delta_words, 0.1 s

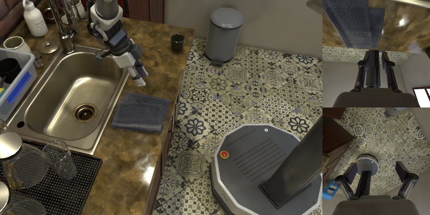R 434 515 1311, 0 100 0, 86 0 51, 96. L -61 654 615, 39 92 -4, 15 -2 99, 30. Camera 1569, 0 80 60, 100 -1 0

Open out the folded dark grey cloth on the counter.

R right 0 tipaway 0 L left 1 down 39 near 18 tipnear 2 ccw 4 tipright 2
